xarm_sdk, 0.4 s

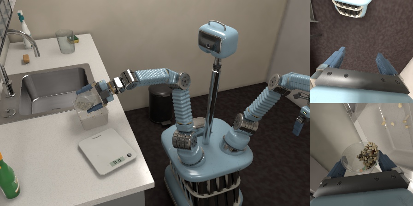R 25 -705 1038, 0 -95 -32, 27 30 -91, 88. L 424 202 931, 0 0 -100, 0 100 0, 94. Camera 1040 -731 1711, -77 27 -58, 34 94 0
right.set_servo_cartesian([25.4, -704.8, 1037.8, -109.0, 15.1, 174.9])
right.set_gripper_position(794)
left.set_servo_cartesian([424.1, 202.2, 931.4, 180.0, -0.1, 180.0])
left.set_gripper_position(850)

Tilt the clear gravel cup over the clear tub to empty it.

right.set_servo_cartesian([14.1, -702.4, 1039.8, -110.3, 28.8, 169.9])
right.set_gripper_position(781)
left.set_servo_cartesian([424.2, 202.1, 931.4, 180.0, -0.1, 180.0])
